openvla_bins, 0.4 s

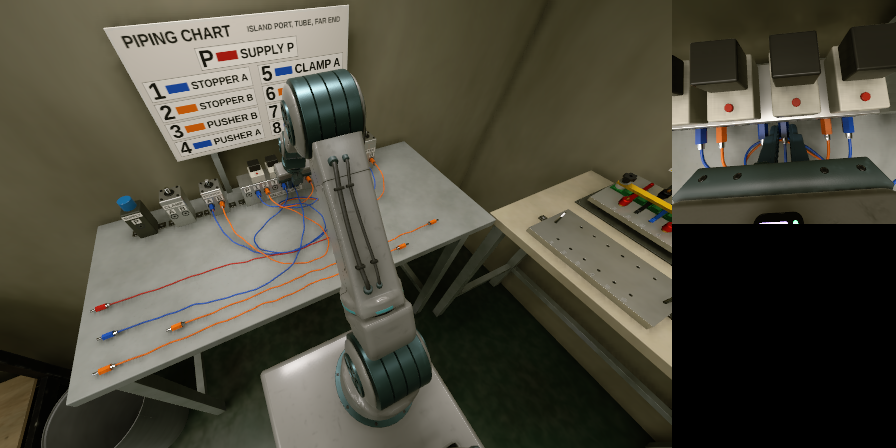R -148 -139 884, -17 31 93, 90 -33 27, 13. Base. Head -24 49. Camera 638, 0 -65 -76

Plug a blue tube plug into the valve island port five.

128 127 128 128 128 128 66 128 128 128 128 128
